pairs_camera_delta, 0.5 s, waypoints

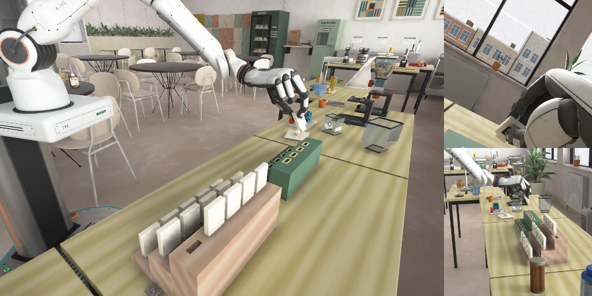R 237 -111 742, 51 86 9, 62 -29 -73, 6, tips 22 50 176, 32 78 177, 8 76 178, -14 61 79, -31 60 72. Base. Camera 418, 2 -90 -43

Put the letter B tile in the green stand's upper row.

position x=+28 y=+19 z=+51 rotation rx=+0.5 ry=-0.2 rz=-0.6 grip=-6 thumb thumb_x=+1 thumb_y=+28 thumb_z=-11 index index_x=-2 index_y=-11 index_z=-4 middle middle_x=+0 middle_y=-13 middle_z=-7 ring ring_x=-1 ring_y=+0 ring_z=+0 little little_x=+1 little_y=+0 little_z=+0 | base forward=+0 left=+0 turn_left=+0.0
